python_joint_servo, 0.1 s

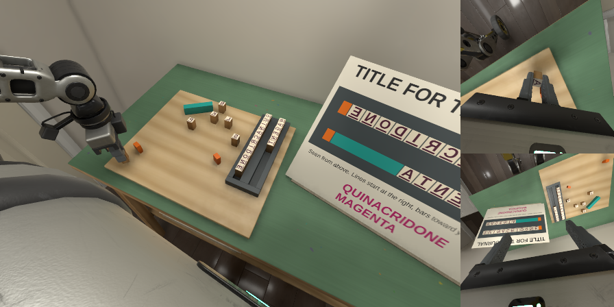R joints 142 0 -112 64 -35 98 -123, 402 28 463, 0 0 -100, 0 100 0, 110. L joints 70 105 -101 122 78 -62 -17, 238 448 53, 0 0 -100, 60 80 0, 17. Torso joints 432. Base. Head 32 53. Camera 103 39 497, 51 31 -80, 52 -85 0
right.servo_j([2.475, 0.001, -1.951, 1.117, -0.619, 1.710, -2.141])
right.gripper.move(0.110)
left.servo_j([1.218, 1.830, -1.758, 2.127, 1.357, -1.078, -0.301])
left.gripper.move(0.017)
torso.move(0.432)
base.move(0.000, 0.000, 0.000)
head.move(0.550, 0.932)

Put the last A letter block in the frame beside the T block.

left.servo_j([1.238, 1.870, -1.689, 2.163, 1.405, -1.157, -0.322])
left.gripper.move(0.010)
head.move(0.550, 0.930)
